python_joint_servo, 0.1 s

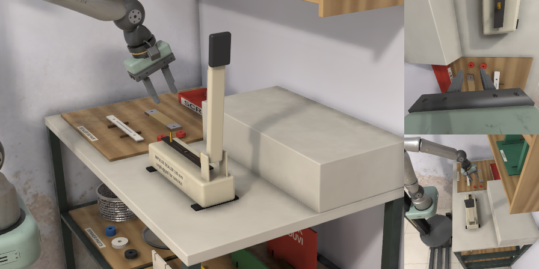R joints -29 2 -25 114 1 43 93, 507 38 149, 36 3 -93, -93 -1 -36, 40. Torso joints 391. Base. Camera -122 -1436 645, 41 84 -36, 89 -46 -4
arm.servo_j([-0.514, 0.031, -0.439, 1.994, 0.019, 0.752, 1.624])
arm.gripper.move(0.040)
torso.move(0.391)
base.move(0.000, 0.000, 0.000)

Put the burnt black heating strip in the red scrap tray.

arm.servo_j([-0.458, -0.001, -0.478, 2.001, -0.006, 0.782, 1.545])
